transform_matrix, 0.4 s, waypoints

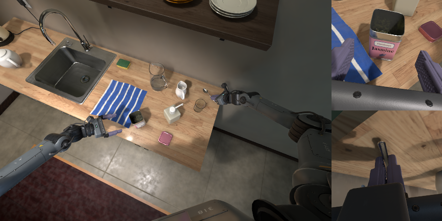R 536 -469 25, 53 23 -82, -40 92 0, 7. L 488 201 150, 15 -87 -47, -99 -17 0, 94. Base. Camera 214 -15 880, 35 -10 -93, -28 -96 0
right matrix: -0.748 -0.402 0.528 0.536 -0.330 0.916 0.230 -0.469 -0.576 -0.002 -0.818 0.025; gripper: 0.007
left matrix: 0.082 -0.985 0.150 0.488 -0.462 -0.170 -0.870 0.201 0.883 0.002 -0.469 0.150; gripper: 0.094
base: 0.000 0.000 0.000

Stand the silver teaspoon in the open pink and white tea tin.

right matrix: -0.792 -0.303 0.530 0.536 -0.211 0.950 0.229 -0.470 -0.573 0.070 -0.817 0.119; gripper: 0.000
left matrix: 0.081 -0.985 0.150 0.489 -0.462 -0.170 -0.871 0.201 0.883 0.002 -0.469 0.151
